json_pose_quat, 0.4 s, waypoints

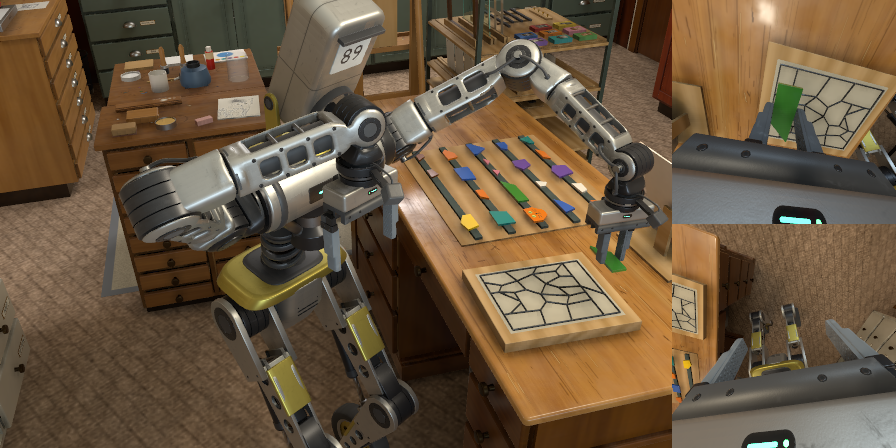R 318 -126 352, 0 0 -100, 0 -100 0, 110. L 484 399 143, 0 0 -100, -53 -85 0, 30. Base. Camera 925 -707 931, -64 55 -54, 68 73 -5
{"right": {"position": [0.318, -0.126, 0.352], "rotation": [0.000, -1.000, 0.000, 0.000], "gripper": 0.110}, "left": {"position": [0.484, 0.399, 0.143], "rotation": [0.001, -0.961, 0.278, 0.001], "gripper": 0.030}, "base": [0.000, 0.000, 0.000]}

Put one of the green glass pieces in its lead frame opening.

{"left": {"position": [0.487, 0.398, 0.094], "rotation": [0.000, -0.961, 0.277, 0.002], "gripper": 0.026}}
